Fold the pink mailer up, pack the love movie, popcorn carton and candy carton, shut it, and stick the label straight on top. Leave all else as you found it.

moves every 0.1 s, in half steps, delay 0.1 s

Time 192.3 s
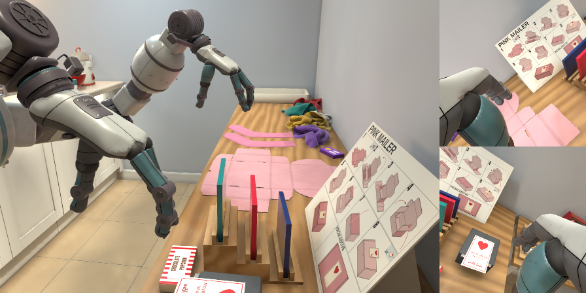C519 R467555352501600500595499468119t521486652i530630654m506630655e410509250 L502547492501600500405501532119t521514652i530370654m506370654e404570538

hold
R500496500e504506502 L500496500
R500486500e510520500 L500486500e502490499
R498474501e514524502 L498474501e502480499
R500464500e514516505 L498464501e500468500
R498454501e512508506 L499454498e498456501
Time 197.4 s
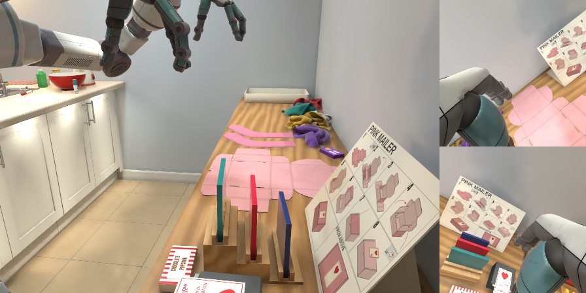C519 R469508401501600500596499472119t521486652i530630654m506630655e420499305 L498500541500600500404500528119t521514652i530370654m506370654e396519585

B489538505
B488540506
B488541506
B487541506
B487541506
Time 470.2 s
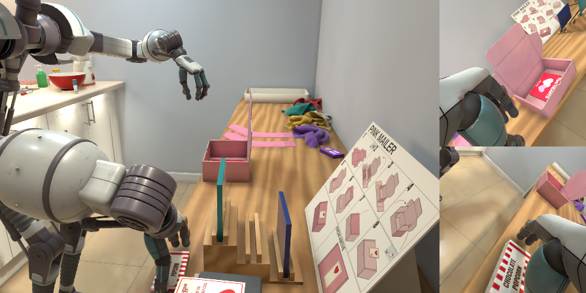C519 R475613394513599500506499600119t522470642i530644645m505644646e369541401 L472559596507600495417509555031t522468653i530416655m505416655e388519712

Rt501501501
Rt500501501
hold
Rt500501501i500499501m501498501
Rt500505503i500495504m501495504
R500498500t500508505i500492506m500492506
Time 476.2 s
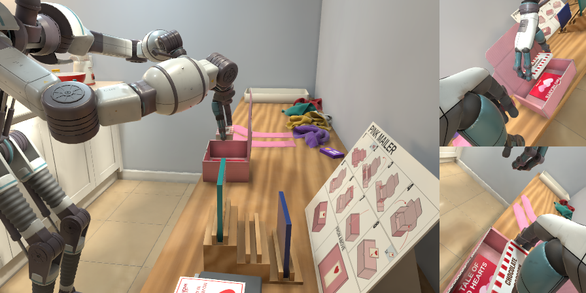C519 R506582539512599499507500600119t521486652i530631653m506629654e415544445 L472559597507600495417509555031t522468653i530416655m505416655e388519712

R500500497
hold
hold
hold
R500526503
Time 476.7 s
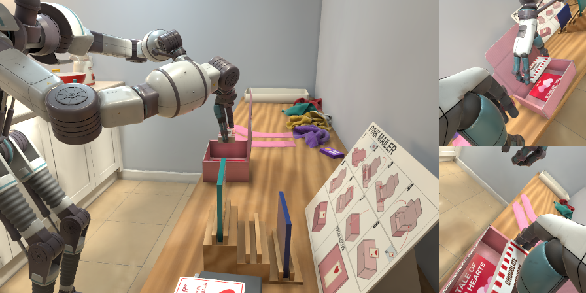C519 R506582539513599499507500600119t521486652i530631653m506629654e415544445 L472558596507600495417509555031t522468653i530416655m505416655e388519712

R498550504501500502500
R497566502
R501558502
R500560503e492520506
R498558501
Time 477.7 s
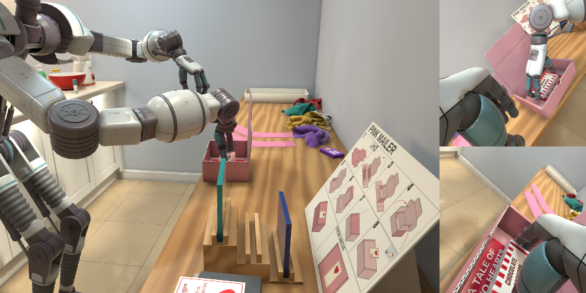C519 R506608540512599500507499600119t521486652i530631653m506629654e411555449 L472559596507600495417509555031t522468653i530416655m505416655e388519712

hold
hold
hold
Rt500505501i500495501
Rt500502500i500498500
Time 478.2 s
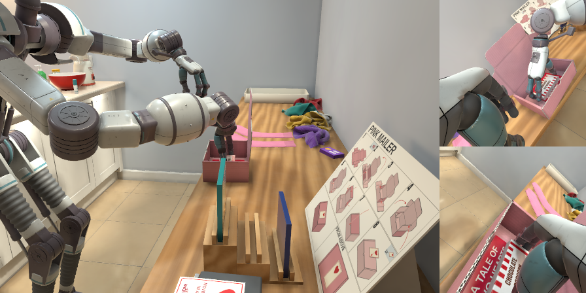C519 R506609540512599500507499600119t521485651i530630653m506629654e410555449 L472559596507600495417509555031t522468653i530416655m505416655e388519712

Rt500499500i500501500m500501500
Ri500502500
Rt500499500i500501500m500502500
Rt500499499i500501499
Rt500497498i500505497m500503499
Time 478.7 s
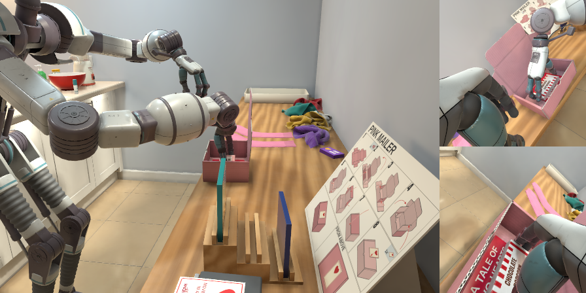C519 R506609540512599500507499600119t521483651i530632653m506631654e410555449 L472559596507600495417509555031t522468653i530416655m505416655e388519712

Rt500492495i500508495m500508496
Rt500490494i500512492m500510494
Rt500495496i500513492
Rt500499499i501507495m500503498
Ri500499500
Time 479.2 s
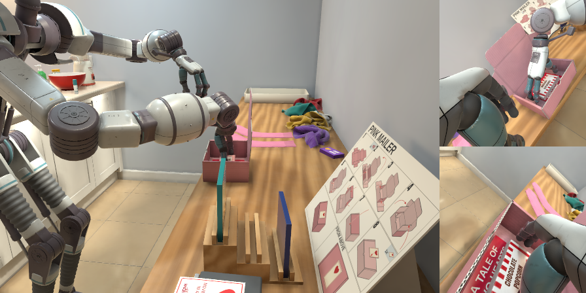C519 R506609540512599500507499600119t521475645i530644645m506641648e410555449 L472559596507600495417509555031t522468653i530416655m505416655e388519712

hold
hold
R501496502
R501474502
R500446500
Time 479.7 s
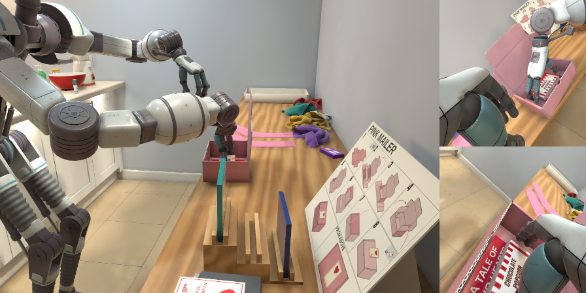C519 R506608540512599500507499600119t521475645i530641647m506641648e411555449 L472559596507600495417509555031t522468653i530416655m505416655e388519712

R499414498e514462482
R498398497500502500500e514454479
R489390486501508502500e505454466
R477402470501516502500e487464450
R459430446504526502500e459480426
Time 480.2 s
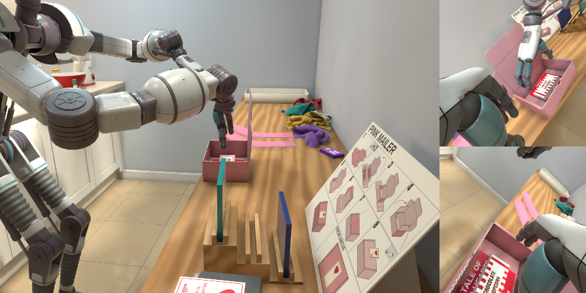C519 R504583537512599499513499599119t521475645i530641647m506641648e412545441 L472559597507600495417509555031t522468653i530416655m505416655e388519712

R447454430504534502500
R440470420505538504500
R438476422507540502500
R438478422507540502500
R439476423504540502500
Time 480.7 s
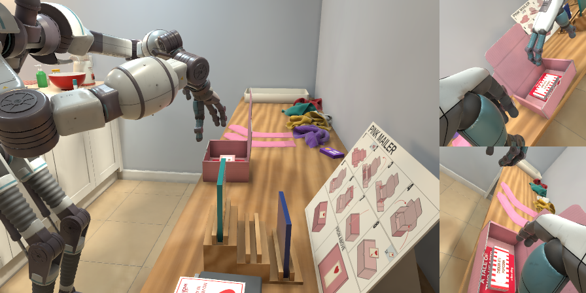C519 R489574518511599500545495589119t521475645i530641647m506641648e393543419 L472559596507600495417509555031t522468653i530416655m505416655e388519712

R441474422504538502500
R439474423505538504500e414474430
R439476423505538504500
R439476423505540504500
R439476423504540502500
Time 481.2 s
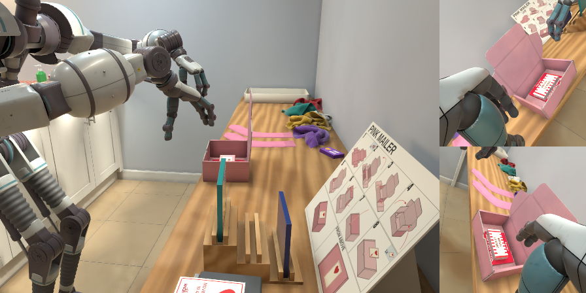C519 R473568498509600501573492568119t521475645i530641647m506641648e370537401 L472559596507600495417509555031t522468653i530416655m505416655e388519712

R441474422504540502500
R441476422504538502500
R441476422505538504500
R439474423505538504500
R443476428504536502500
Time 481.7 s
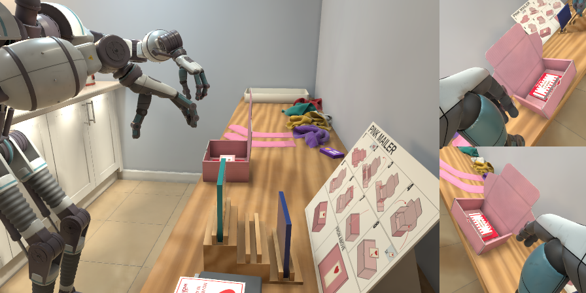C519 R458561478509600503592491538119t521475645i530641647m506641648e346527389 L472559596507600495417509555031t522468653i530416655m505416655e388519712

R465486454501524502500
R487496482
hold
hold
hold
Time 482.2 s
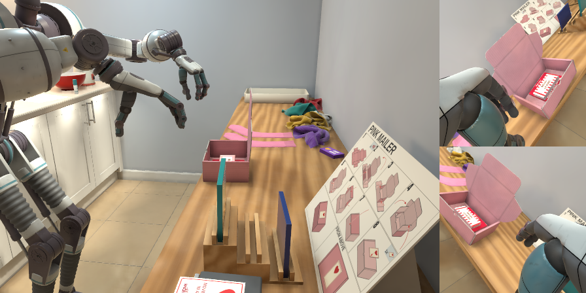C519 R453559472508600503596491528119t521475645i529641647m506641648e339522386 L472559596507600495417509555031t522468653i530416655m505416655e388519712

hold
hold
R499498498
hold
R500500500
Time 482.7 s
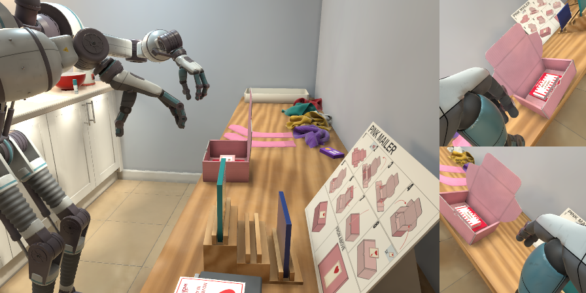C519 R453559471508600503596491528119t521475645i529641647m506641648e339522386 L472559596507600495417509555031t522468653i530416655m505416655e388519712

hold
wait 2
Rt500502502i500497503m500498501
Rt500507504i500492505m500495503
Rt500509505i500490505m500492505
Rt501510505i500492504m500491505
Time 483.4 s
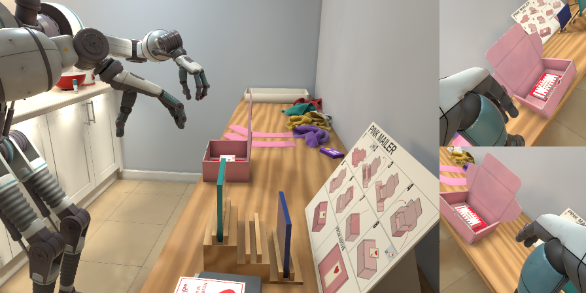C519 R453559472508600503596491528119t521479648i529636651m506638650e339522386 L472559596507600495417509555031t522468653i530416655m505416655e388519712

hold
Rt500503501
hold
Rt500499500
B504500500
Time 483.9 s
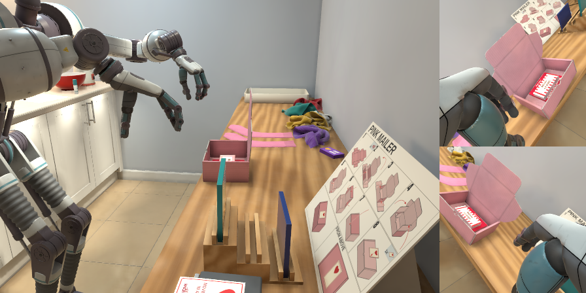C519 R453559472508600503596491528119t522487652i529630653m506630654e339522386 L472559596507600495417509555031t522468653i530416655m505416655e388519712

B514500500
B529499501
B544498501
B555498501
B561498501
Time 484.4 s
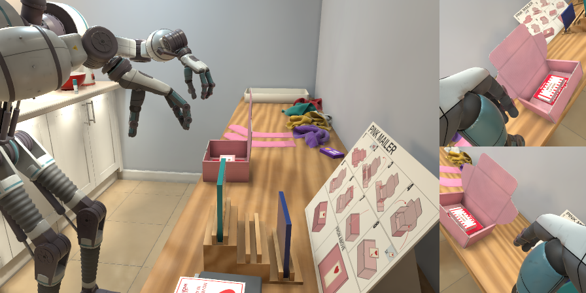C519 R465558470509600502595491528119t522486652i529630654m506630654e355522383 L484558594508600495417509555031t522468653i530416655m505416655e403519709

B562498501
B557498501
B548498500
B535499500
B519499500
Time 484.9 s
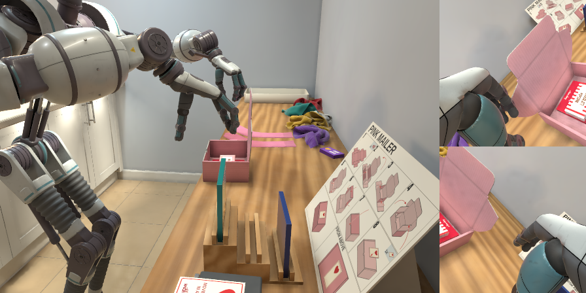C519 R495560465508600503595492528119t522486652i529630654m506630654e382522378 L514559589507600495417508555031t522468653i530416655m505416655e430519705

hold
hold
hold
hold
hold
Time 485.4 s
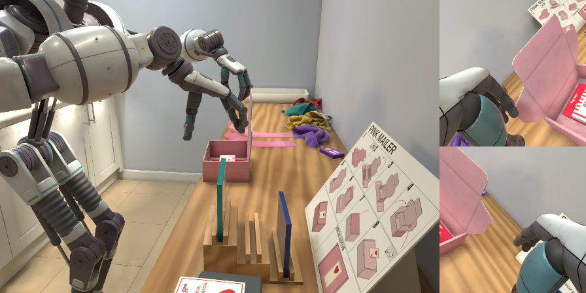C519 R496559464509600503595491528119t522486652i529630654m506630654e383522378 L515558589507600495417509555031t522468653i530416655m505416655e431519704

hold
hold
hold
hold
hold
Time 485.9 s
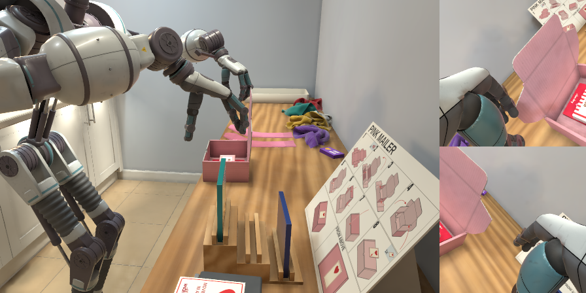C519 R497559464508600503595491528119t522486652i529630654m506630654e383522378 L516558589507600495417509555031t522468653i530416655m505416655e431519704

L544510495501488502500t500501500i500499500m501499500
L586518490504474502500t500505500i500495500m501495500
L609524485505468504500t500508500i500492500m500492500
L612524485507468502500t500510500i500490500m500490500
L610522487506468501500t500511500i500490500m500489500e578536431
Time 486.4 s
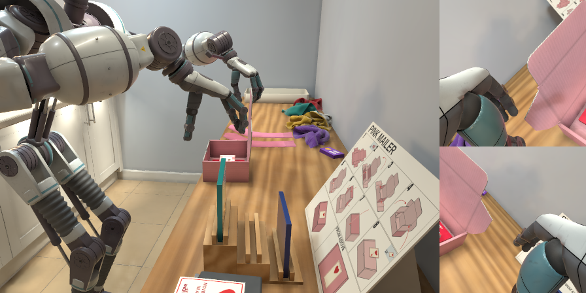C519 R497559464508600502595491528119t522486652i529630654m506630654e383522378 L532562587505600498409505541044t521474653i530410655m506410655e445529693

L609520488506466501500t500511500i500489500m500489500e574530429
L606520487506466501500t500511500i500489500m500489500e572526426
L608522486507468500500t500508500e571526421
L610524487507468500500e568522418
L610524487507468500500e566516415
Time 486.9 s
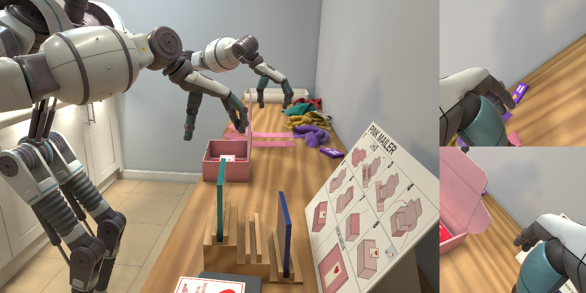C519 R497559464508600502595491528119t522486652i529630654m506630654e383523378 L559567585502600504401502514075t521489653i530394655m506394655e464535674

L610520487507468500500e564510412
L608522486507468500500e563506407
L608522486506468498500e561502401
L609522488506468498500e557496397
L609526488506468501500e557490389
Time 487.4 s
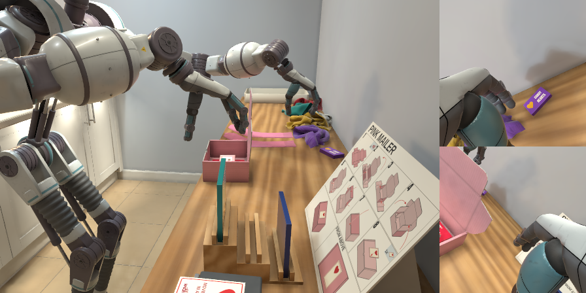C519 R497559464508600502595491528119t522486652i529630654m506630654e383522378 L587573582498600508401500485076t521490653i530394655m506394655e480536650

L602534488506470501500e551488386
L577556489506476498500e534502406
L548572494505484496500e516516435
L520560500
L508522501
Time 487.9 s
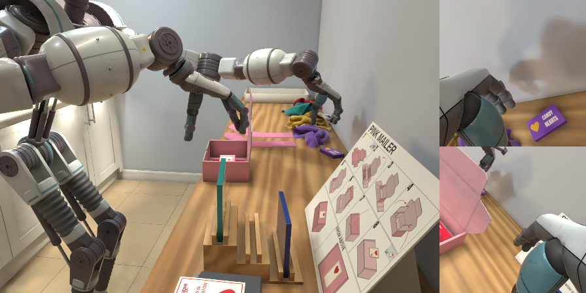C519 R497560464508600503595491528119t522486652i529630654m506630654e383523378 L606586580494599511406498465076t521490653i530394655m506394655e488537629

L501500502
hold
L502508499
L518530497
L531558494
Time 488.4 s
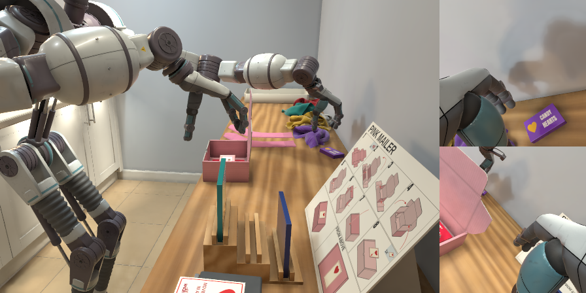C519 R497559464508600503595491528119t522486652i529630654m506630654e383522378 L607588580496599511406500465076t521490653i530394655m506394655e488537628

L535574493
L532570493
L520562497
L507552500
L500544500
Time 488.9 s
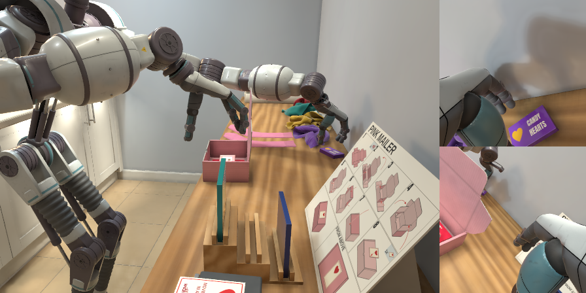C519 R497559464508600503595491528119t522486652i529630654m506630654e383522378 L614604579495599511406499465076t521490653i530394655m506394655e489542617

L500538500e497508492
L500532500
L500526500
L499516498
L500508500
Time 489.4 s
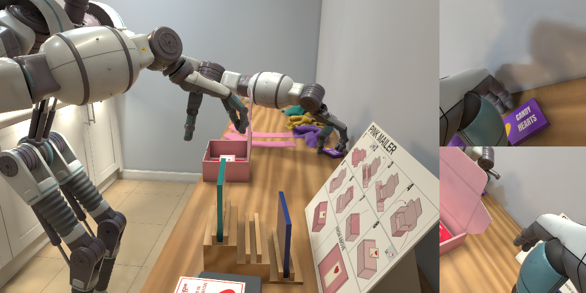C519 R497559464508600503595491528119t522486652i529630654m506630654e383522378 L614612579496599511406500465076t521490653i529394655m506394655e488543615

hold
hold
L500504500t500497500i501501500m500502500
L500502500t500494500i501504500m500505500
Lm500505499
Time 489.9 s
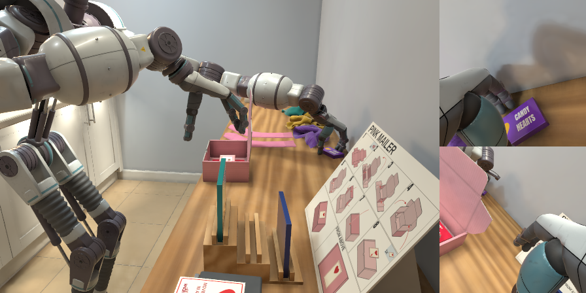C519 R497559464508600503595491528119t522486652i529630654m506630654e383522378 L614612579497599511406501465072t521488653i529394655m506396655e488544615

Lt500496500i501505500m500506499
Lt500496500i500505500m500505500
Li500505500m500505500
Lt500497500i500505500m500505500
Lt500497500i500505500m500505500
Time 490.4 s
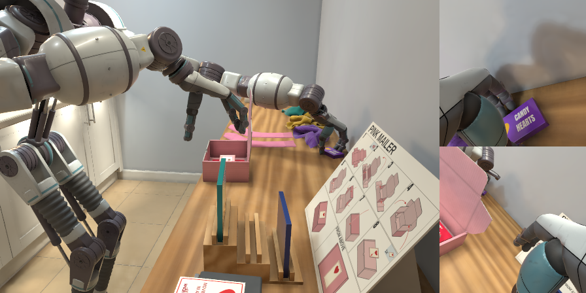C519 R497559464508600503595491528119t522486652i529630654m506630654e383522378 L615612579496599511406501465060t521482653i530398655m506404654e488544615

Lt500496500i500505500m500505500
Lt500496500i500505500m500505500
Lt500496500i500505500m500505500
Lt500501500i500505500m499500500
Li500505500m500499500
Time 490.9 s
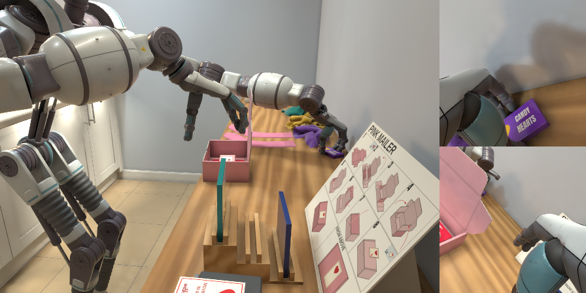C519 R497559464508600503595491528119t522486652i529630654m506630654e383522378 L615612579496599511406501465053t522480654i529403655m505409655e488543615

Li500505500
Li500505500
Li500506500
Li500506500
Li500506500
L498500501i501506500
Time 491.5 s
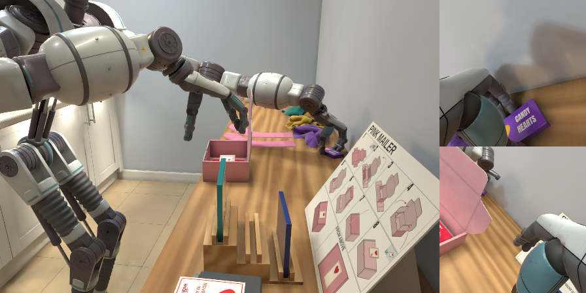C519 R497559464508600503595491528119t522486652i529630654m506630654e383522378 L615612579497599511406501465052t522480654i529408655m506408655e488543615

L494480502i501507500
L490454503t500496499i500502499m500501499
L481420504t500491499i500502499m500503499
L472402506500502500500t501488499i499504499
L463396508498508501500t501491499i500506499m500503500e494472572
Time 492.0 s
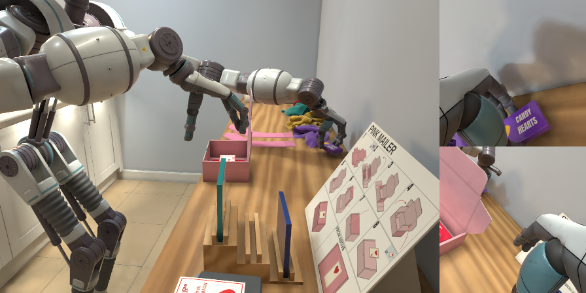C519 R498559464508600503595491528119t522486652i529630654m506630654e383522378 L612601579496599511406501465049t521479653i530410655m506409654e488541624

L457396510498514501500i500507499e489470581
L451400515497522500500m500504499e480474590
L446404515496530498500e473478593
L443404518494534499500e470476593
L440406517494534499500e470474586
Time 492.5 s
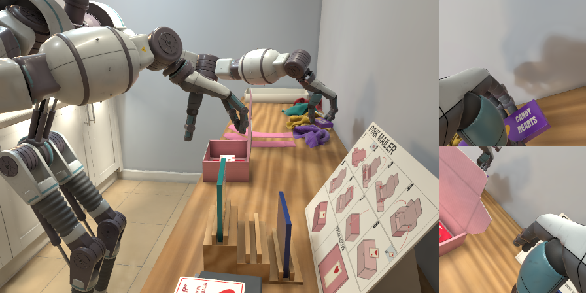C519 R497559464509600503595491528119t522486652i529630654m506630654e383522378 L600576582501599510401503483048t522479653i530411655m506410654e482535647

L440404517494534499500e469472579
L446410515494532499500e470470570
L466442511497520500500
L486478505498508501500
hold
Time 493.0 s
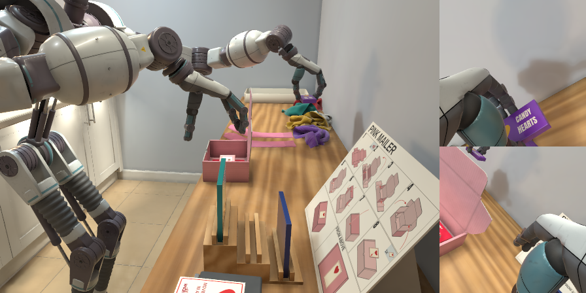C519 R497559464509600503595491528119t522486652i529630654m506630654e383522378 L587556586505600507400505507048t522479653i530411655m506410654e476530661

hold
hold
hold
hold
L498500501
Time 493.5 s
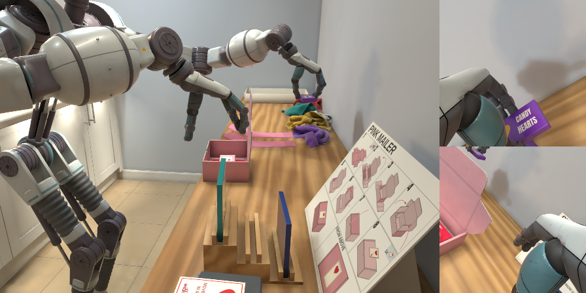C519 R497559464508600503595491528119t522486652i529630654m506630654e383522378 L587556586504600506400504507048t522479653i530411655m506410654e476529661

hold
hold
hold
hold
B496500500
B486501500
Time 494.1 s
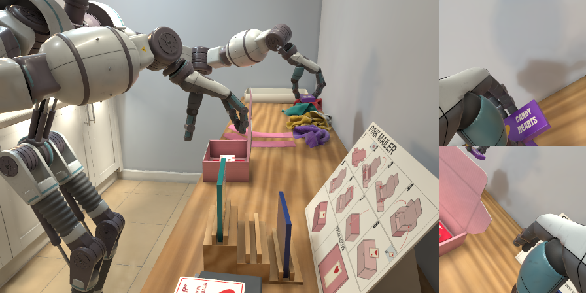C519 R497559464508600503595491528119t522486652i529630654m506630654e383522378 L587556586504600506400504507048t522479653i530411655m506410654e476529661

B470501500
B455502499
B444502499
B439503499
B439503500
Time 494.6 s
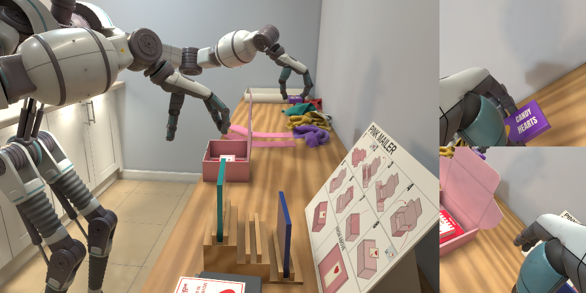C519 R478559467508600503596491528119t522486652i529630654m506630654e360522382 L568556589504600506400504507048t522479653i530411655m506410654e454529665

B444503499
B453502499
B466501499
B482500500
hold
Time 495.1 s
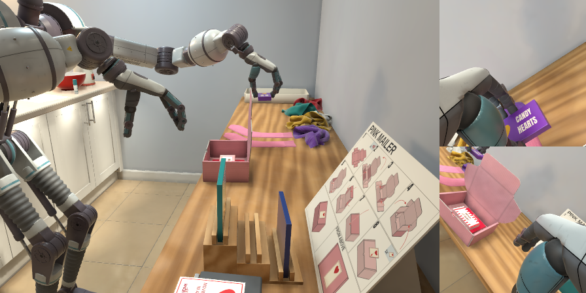C519 R452558472509600502596491528119t522486652i529630654m506630654e338522386 L543555593505600506400505507048t522479653i530411655m506410654e433530669

hold
hold
hold
Lt502491499
hold
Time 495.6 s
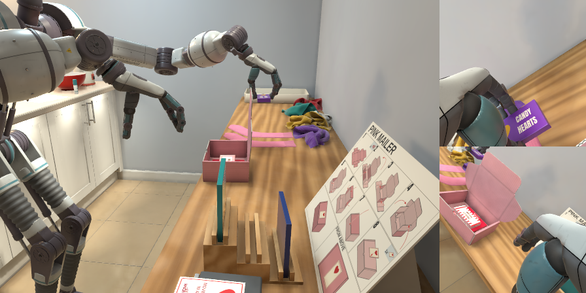C519 R454559472508600503596491528119t522486652i529630654m506630654e339522386 L545557593504600506400504507048t522479653i530411655m506410654e433529669

hold
hold
hold
hold
L453498508500512500500
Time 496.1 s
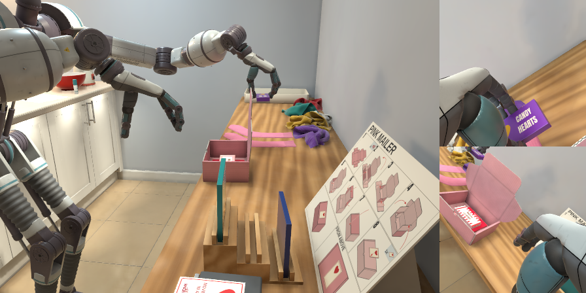C519 R454559472508600503596491528119t522486652i529630654m506630654e339522386 L544557593504600506400504507048t523479653i530411655m506411654e433529669

L408498514500522500500
L384498520500528500500
L383498518500528500500e436492584
L389502509500530503500e437488576
L399506496500534503500e444490562
